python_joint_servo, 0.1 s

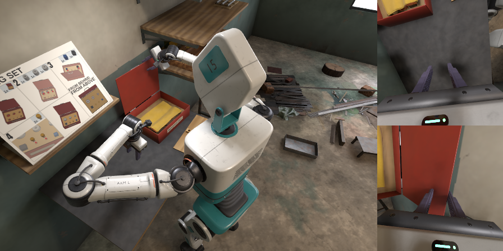R joints 96 19 -77 57 -118 57 -61, 791 -123 338, 79 17 -59, 58 12 81, 45. L joints 113 62 -104 130 -89 86 -11, 391 251 173, 20 4 -98, -96 -20 -20, 50. Torso joints 371. Base. Camera -220 462 1039, 49 -47 -74, -67 -74 3
right.servo_j([1.672, 0.339, -1.337, 0.989, -2.061, 1.001, -1.060])
right.gripper.move(0.045)
left.servo_j([1.967, 1.084, -1.822, 2.262, -1.561, 1.493, -0.200])
left.gripper.move(0.050)
torso.move(0.371)
base.move(0.000, 0.000, 0.000)

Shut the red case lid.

right.servo_j([1.691, 0.420, -1.332, 1.139, -2.009, 1.133, -1.020])
right.gripper.move(0.033)
left.servo_j([1.967, 1.081, -1.821, 2.258, -1.560, 1.493, -0.201])
